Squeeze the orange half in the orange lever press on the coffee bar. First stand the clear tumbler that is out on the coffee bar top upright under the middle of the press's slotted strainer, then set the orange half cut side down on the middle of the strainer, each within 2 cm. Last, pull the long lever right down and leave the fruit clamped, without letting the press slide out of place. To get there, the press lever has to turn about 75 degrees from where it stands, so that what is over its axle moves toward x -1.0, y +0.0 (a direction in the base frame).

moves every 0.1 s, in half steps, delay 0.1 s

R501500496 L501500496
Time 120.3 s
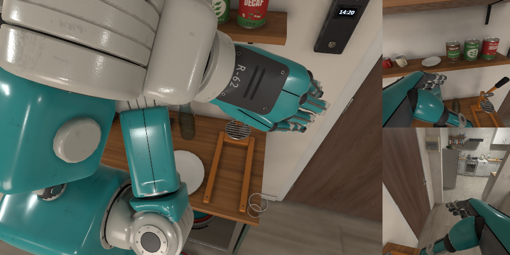C550 R517533291532565569586510450064t510492581i514569582m503570583r492570580l481569568e480546310 L454551361573568505504502400064t510508581i514431582m503430583r492430580l481431568e391564342

R502500497
R506500502
R512502507497498498500
R519504515497498495500
R527504521495498493500e518520522
R533508529493498489500e524526527
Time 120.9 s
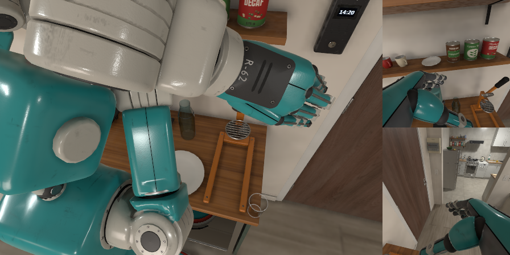C550 R520534294533566568587508451064t510492581i514569582m503570583r492570580l481569568e481547311 L454551360573568504504502400064t510508581i514431582m503430583r492430580l481431568e391564342

R541512535492496488500e525532533
R546514542490496487500e527538534
R551520546490496484500e531546535 L501498496
R555524549489494481500e533556536
R556530552491494480500e534564535
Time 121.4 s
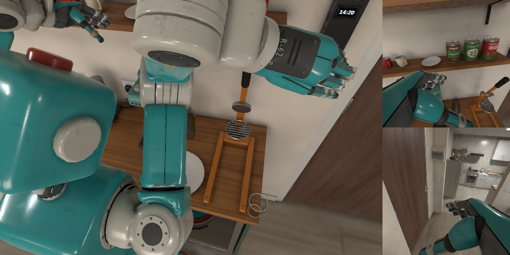C550 R531537305538567563588494453064t510492581i514569582m503570583r492570580l481569568e488555319 L454551361573568504504502400064t510508581i514431582m503430583r492430580l481431568e391564342

R556534552490494477500e535574533
R556540552487492474500e536582529
R554544551487490472500e537590522
R550548550488490470500e536598513
R543552545488488467500e535604505
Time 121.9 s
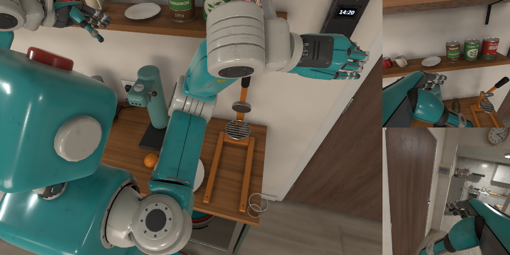C550 R546547319549565559587470461064t510492581i514569582m503570583r492570580l481569568e498575327 L454551361573568504504502400064t510508581i514431582m503430583r492430580l481431568e391564342

R535554543486484466500e532608492
R526554541486480463500e529608480
R516554538486476463500e526610467
R503558535484472462500e525610453
R491562534485466465500e519604441
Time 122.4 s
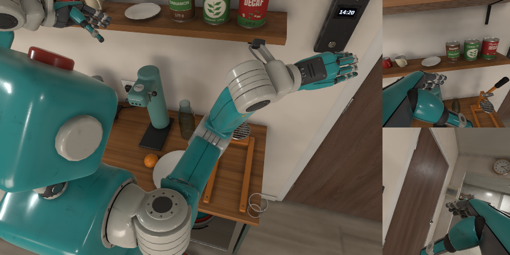C550 R555561332559555560577439480064t510492581i514569582m503570583r492570580l481569568e506603323 L454551360573568504504502400064t510508581i514431582m503430583r492430580l481431568e391564342

R481568533485462470500e513598429
R477576532487460482500e507588421
R478588528491460495500e501578416
R483600518497464510500e494568411
R491610505501470524500e487560408
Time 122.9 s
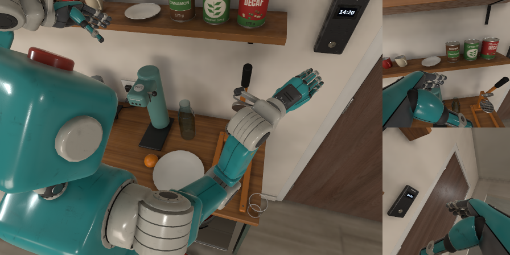C550 R550580341548550572563423512064t510492581i514569582m503570583r492570580l481569568e509627304 L454551360573568504504502400064t510508581i514431582m503430583r492430580l481431568e391564342

R497612490504476534500e481548405
R500608477507480539500e479534404
R502598466509486543500e481524405
R501588454509492543500e481512408
R501576447510496542500e482504411
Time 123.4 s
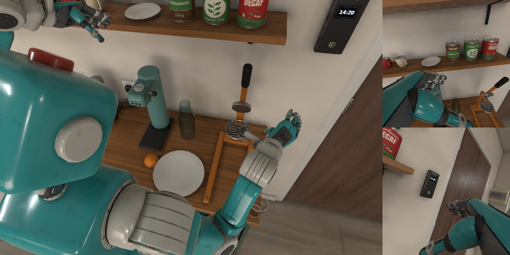C550 R549606340519555581577440523064t510492581i514569582m503570583r492570580l481569568e505639278 L454551360573568504504502400064t510508581i514431582m503430583r492430580l481431568e391564342

R502566443512500540500e482494417
R502554443510502539500e483488422
R503544441510504536500e485482429
R503534441511508532500e488478434
R504526444509508527500e488478442
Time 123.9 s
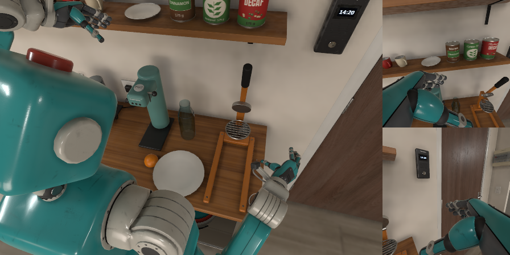C550 R549624326498550587593470520064t510492581i514569582m503570583r492570580l481569568e500637256 L454550360573568504504502400064t510508581i514431582m503430583r492430580l481431568e391564342

R504518450508508525500e490476451
R503512454508508522500e492476458
R504508460506508518500e493478464
R505506465506508515500e494480472
R502502471506508512500e496484479
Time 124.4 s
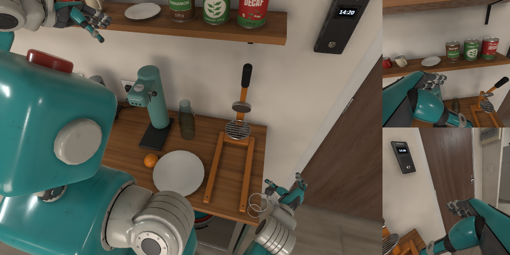C550 R550629313493541591599492511064t510492581i514569582m503570583r492570580l481569568e497631243 L454551360573568504504502400064t510508581i514431582m503430583r492430580l481431568e391564342

R502502478504506508500e497488485
R500500487502502504500
hold
R498498496
hold
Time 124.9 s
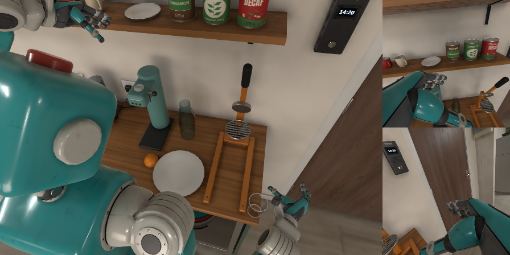C550 R551630308494538593600500506064t510492581i514569582m503570583r492570580l481569568e496628239 L454551360573568504504502400064t510508581i514431582m503430583r492430580l481431568e391564342

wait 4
R497498498
R495498496
hold
hold
hold
Rt500499500i500502500
Rt500495498i500507497m500504498r500502499
Rt500489494i500513493m500510495r500507496l500504498
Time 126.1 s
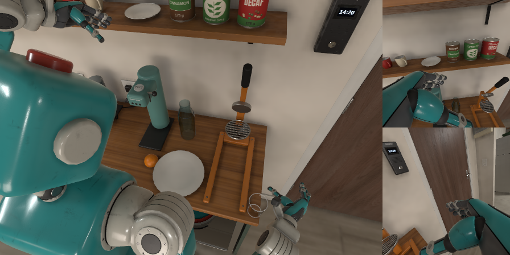C550 R551630307494538592600500506064t510492581i514570582m503570583r492570580l481569568e496627239 L454551360573568504504502400064t510508581i514431582m503430583r492430580l481431568e391564342

Rt499486491i500515490m500515491r500513492l499508494
Rt500488490i500511491m500511492r500514491l498512489
Ri500509492m500509492r500509494l499510491
Rm500505496r500506495l499508491
Ri500502498
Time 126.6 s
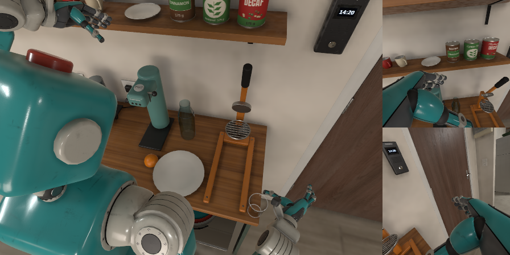C550 R551630307494538592600500506064t510477571i514585572m503585573r492585571l480579560e496627239 L454551360573568504504502400064t510508581i514431582m503430583r492430580l481431568e391564342

hold
R500502497r500501499 L497502498
R500508497e499512504 L497508498e505514504
R498518499e498526506 L498518499e509526507
R498526499e499534504 L498526499e509536507
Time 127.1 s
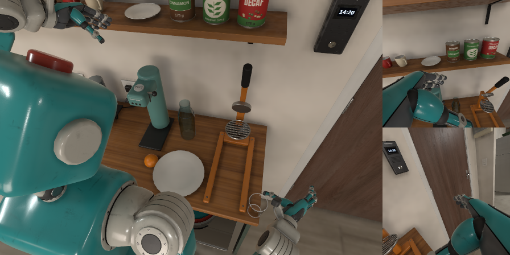C550 R551631307494538592600500506064t510476569i514587570m503588571r492588568l480583555e496628239 L454551360573568505504502400064t510508581i514431582m503430583r492430580l481431568e391565342

R498534499e499540504 L497536498e508542506
R497542498e498544503 L497542498e507548508
R497550498e496546505 L498550496e504554508
R498548496e498544503 L498550496e504552508
R500546497e499544504 L497546498e503550505
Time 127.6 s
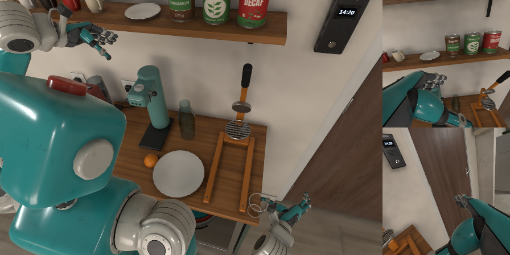C550 R551641307494538592600500506064t510476569i514587570m503588571r492588568l480583555e495639240 L454562360573568504504502400064t510508581i514431582m503430583r492430580l481431568e393577344

R498542499e500544503 L498542499e506546505
R498542499e500544503 L498542499e506546505
R498538496e500544503 L497540498e505544504
R498540496e500544503 L497540498e505544504
R497542498e500544503 L497542498e506546505
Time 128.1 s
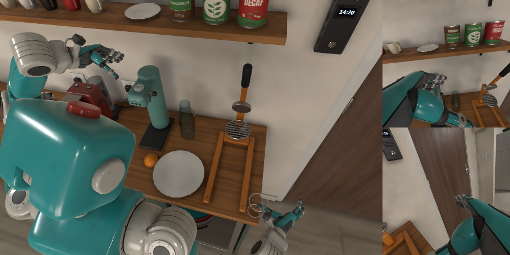C550 R551652307494538592600500506064t510476569i514587570m503588571r492588568l480583555e494650240 L454573361573568504504502400064t510508581i514431582m503430583r492430580l481431568e394590345

R498542499e500544503 L498542499e506546505
R498542499e500544503 L498542499e505546504
R498544499e500544503 L498544496e503546505
R498542499e500544503 L498542496e505546504
R498542499e500544503 L497542498e505546504
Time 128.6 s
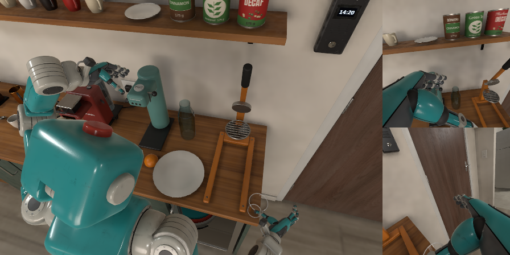C550 R551665307494538592600500506064t510476569i514587570m503588571r492588568l480583555e494662241 L454585361573568505504502400064t510508581i514431582m503430583r492430580l481431568e395602346

R498540496e500544503 L497540498e505544504
R498540496e500544503 L498542499e506544505
R498542499e500544503 L498542499e506546505
R498542499e500544503 L497542498e506546505
R498542499e500544503 L498542496e503546505
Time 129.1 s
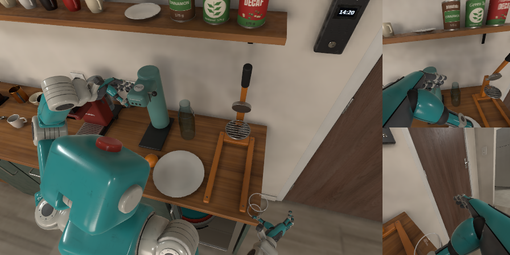C550 R551676307494538592600500506064t510476569i514587570m503588571r492588568l480583555e494673241 L454597361573568504504502400064t510508581i514431582m503430583r492430580l481431568e396614348

R498542499e500544503 L498544496e503546505
R500542497e500542503 L497542498e505546507
R498540496e500540503 L498540499e506544505
R497540498e499542502 L498540499e506544505
R498540499e500544503 L497540498e506544505
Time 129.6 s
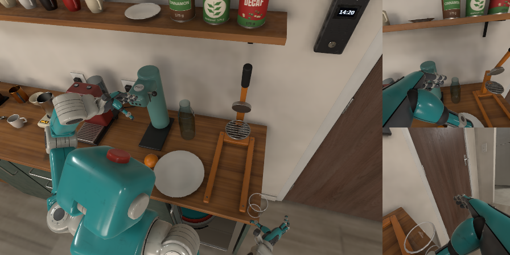C550 R551687307494538592600500506064t510476569i514587570m503588571r492588568l480583555e493684241 L454608361573568504504502400064t510508581i514431582m503430583r492430580l481431568e397626349

R498536499e502542504 L498536496e509542505
R498528499e503540502 L498528496e512536504
R498520496e502528501 L498518496e510526503
L498508496e506512502
Le503506502
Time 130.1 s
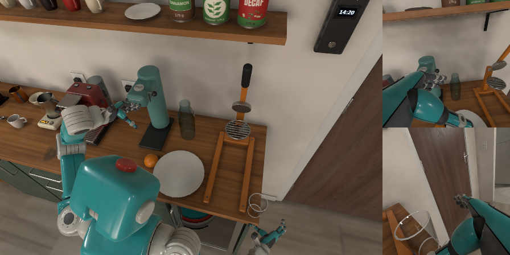C550 R551696307494538592600500506064t510476569i514587570m503588571r492588568l480583555e494694241 L454616360573568504504502400064t510508581i514431582m503430583r492430580l481431568e399635350

R498500499
hold
hold
R499502502
R498510516
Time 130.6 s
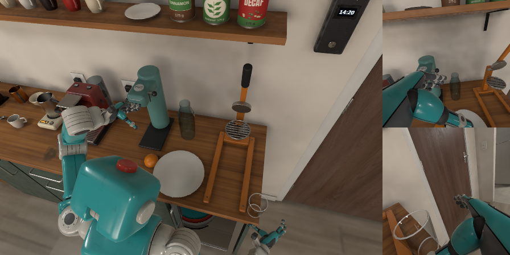C550 R551696307494538592600500506064t510476569i514587570m503588571r492588568l480583555e494694241 L454617360573568504504502400064t510508581i514431582m503430583r492430580l481431568e400636350

R497518533
R497526546
R496530553
R494526549
R496522540500502500500
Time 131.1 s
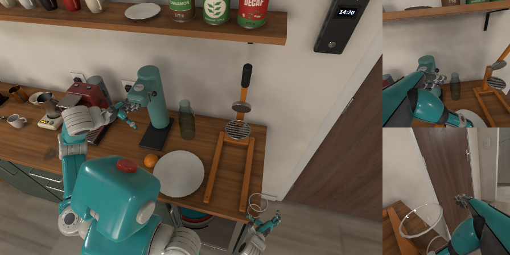C550 R551702318494538592600500506064t510476569i514587570m503588571r492588568l480583555e495700249 L454617360573568504504502400064t510508581i514431582m503430583r492430580l481431568e400636350

R498516529 L497500498
R497512520
R497506510
hold
hold
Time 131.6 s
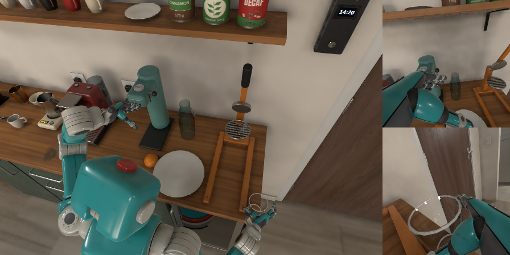C550 R550706324495538593600500506064t510476569i514587570m503588571r492588568l480583555e494704256 L454617360573568505504502400064t510508581i514431582m503430583r492430580l481431568e399636350

R500498497
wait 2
Rt500502503i500493505m500493505r500494505l501495506
Rt500508508i500487509m500487509r500488509l502490510
Rt500511508i500487508m500487508r500488508l502489510
Rt500509506i500487507m500487507r500488507l501490508
Rt500504503i500488505m500488504r500488504l500490506
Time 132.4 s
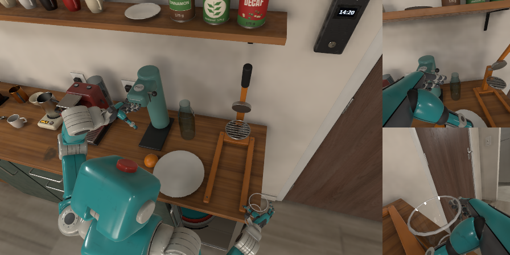C550 R550705324495538593600500506064t510483577i514575579m503576579r492577577l482573565e494704256 L454617360573568504504502400064t510508581i514431582m503430583r492430580l481431568e399636350

Rt500493495i500490503m500489502r500489503l500490506
Rt500491493i500491502m500490501r500490501l500492504
Ri500499500m500487500r500487501
Rm500488500r500488500l500491502
Rt500505503i500497500m500501500r500497500l500497501
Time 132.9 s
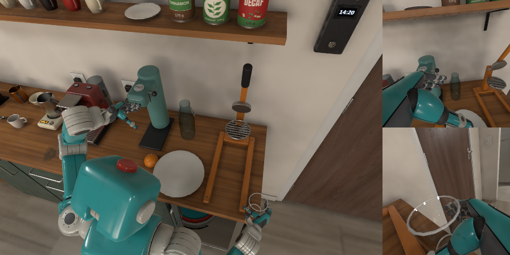C550 R551705324495538593600500505064t510477572i514564583m503558583r492558580l482561571e494704256 L454617360573568504504502400064t510508581i514431582m503430583r492430580l481431568e399636350

Rt500513507i500490501m500502500r500501500
Rt501521510i500485501m500499500
R500496497t501521508i500487500r500496500
R500482497500498500500i500487499m500494499
R498464499502496501500t500521503i499477495m500483496l500490500
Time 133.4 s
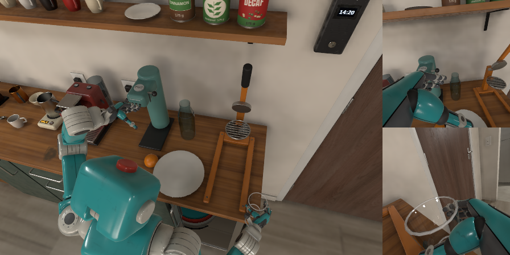C550 R550705324495538592600500506057t511492581i514558583m502558583r492557581l481558572e494704256 L454617360573568504504502400064t510508581i514431582m503430583r492430580l481431568e399636350

R493448512502494501500t498522501i499475494m501482496r501495500l500489500
R488442528500490500500
R477458558500484500500r501495499l500499500
R469480583500478500500t497521501i501476495r500494499l501499500
R464496597501476498500
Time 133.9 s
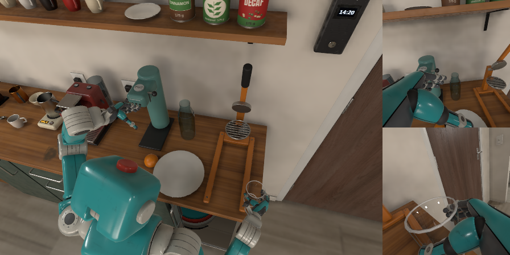C550 R548694331487537592599501513054t511493581i513557583m503556583r492556581l481549572e501704261 L454617360573568505504502400064t510508581i514431582m503430583r492430580l481431568e399636350

R461504597501476498500t496520501l501500500
R459508596500478500500
R462508592500478500500
R467506583500480500500
R471506569500484500500m500484497l500501500
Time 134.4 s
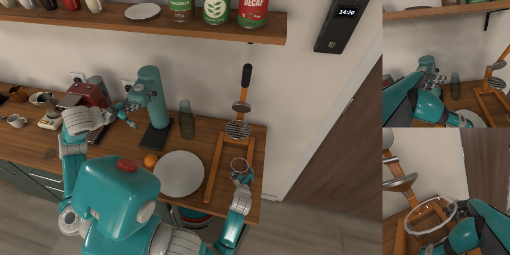C550 R538695357469537587594500534054t511493581i514557583m503556583r492556580l482550572e507705278 L454617360573568505504502400064t510508581i514431582m503430583r492430580l481431568e399636350

R477504551500488500500
R483502537500490500500
R491500518
R496500505
hold
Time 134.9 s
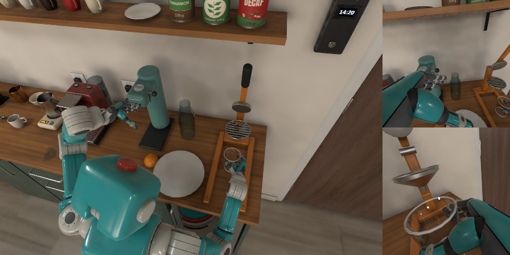C550 R533697370460537583590500543054t510493581i514557583m503556583r492556580l482551572e508704287 L454617360573568505504502400064t510508581i514431582m503430583r492430580l481431568e399636350

hold
R503504512
R510510529t498520501r501495500
R516514544
R518516551
R518516555
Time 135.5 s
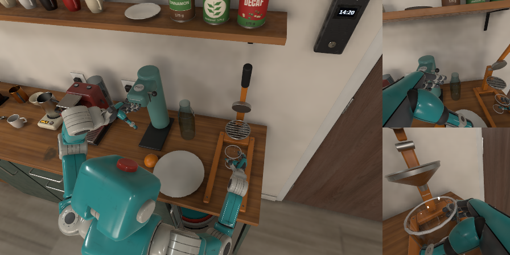C550 R535699376460537584590500543054t510493581i514557583m503556584r492556581l482551572e509702292 L454617360573568505504502400064t510508581i514431582m503430583r492430580l481431568e399636350

R518512555t499520502r500496500
R514508550
R512506543
R509506533i499478496m500485497
R507508523
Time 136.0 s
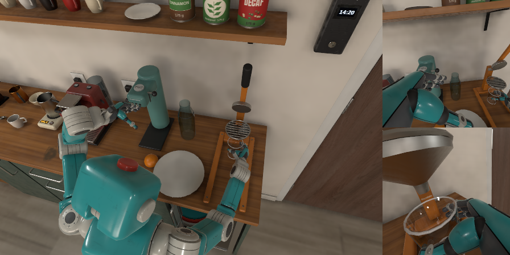C550 R540703390460537584590500543054t510492581i515556583m503556584r492556581l482551572e512695305 L454617361573568505504502400064t510508581i514431582m503430583r492430580l481431568e399636350

R503510512
R500510503501502498500
R498506496
R497500495500500500500
hold
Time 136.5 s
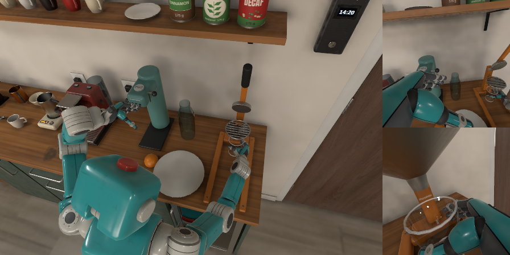C550 R541705394460537584590499543054t511492581i514556583m503556584r492556581l482551572e513691309 L454617360573568505504502400064t510508581i514431582m503430583r492430580l481431568e399636350

hold
hold
Rt499511502i499489499m500493499r500499500
Rt500501500i500499500m500499500r500499500
Rt500498500i500502500m500502500r500502500l500502500
